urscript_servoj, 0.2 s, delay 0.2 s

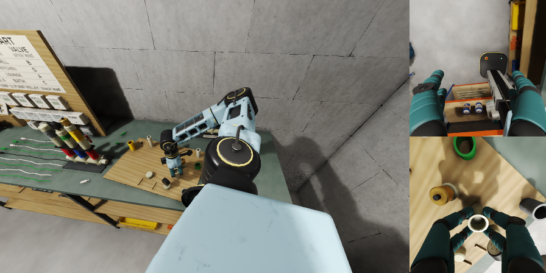R joints 96 96 -128 118 -107 63 80, 317 -417 61, 0 0 -100, -59 80 0, 14, tips 19 -14 132, 19 16 132, -19 15 131, -19 -15 131. L joints 133 77 -95 134 -57 109 -28, 291 259 396, 0 0 -100, 0 -100 0, 112, tips 19 66 131, 19 -66 131, -19 -66 131, -19 66 131. Torso joints 777. Base. Head -74 43. Camera 74 -81 663, 20 -71 -68, -96 -27 0
servoj([1.6831, 1.6832, -2.2337, 2.0655, -1.8683, 1.0955, 1.3937]) # right
rq_move(224) # right
set_thumb([0.019, -0.014, 0.132]) # right
set_index([0.019, 0.016, 0.132]) # right
set_middle([-0.019, 0.015, 0.131]) # right
set_ring([-0.019, -0.015, 0.131]) # right
servoj([2.3185, 1.3523, -1.6620, 2.3381, -0.9892, 1.9028, -0.4912]) # left
rq_move(0) # left
set_thumb([0.019, 0.066, 0.131]) # left
set_index([0.019, -0.066, 0.131]) # left
set_middle([-0.019, -0.066, 0.131]) # left
set_ring([-0.019, 0.066, 0.131]) # left
set_torso([0.777])
set_base([0.000, 0.000, 0.0000])
set_head([-1.2999, 0.7466])

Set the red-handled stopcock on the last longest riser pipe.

servoj([1.6919, 1.7025, -2.2159, 2.0815, -1.8633, 1.1240, 1.3859]) # right
rq_move(255) # right
set_thumb([0.019, -0.003, 0.126]) # right
set_index([0.019, 0.000, 0.124]) # right
set_middle([-0.019, -0.001, 0.124]) # right
set_ring([-0.019, 0.002, 0.124]) # right
servoj([2.3189, 1.3532, -1.6618, 2.3387, -0.9889, 1.9030, -0.4912]) # left
set_head([-1.2969, 0.7470])
